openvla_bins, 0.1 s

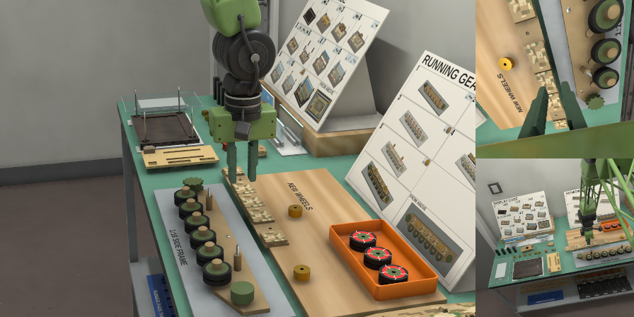R 8 42 1233, -1 92 38, -97 9 -23, 25. Base. Camera 580, 0 -92 -39

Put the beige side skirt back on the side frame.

132 132 132 128 128 128 62 128 128 128
